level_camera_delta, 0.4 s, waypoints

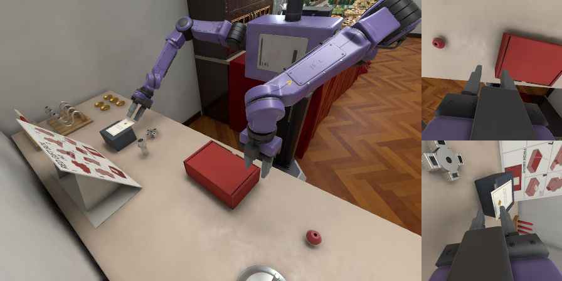R -441 528 806, -52 57 -64, -36 -82 -44, 36. L 96 440 360, 0 100 0, -72 0 69, 44. Base. Camera 1393, -6 67 74, 100 9 0

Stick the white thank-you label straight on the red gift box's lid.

R484498476500500500500 L500500500
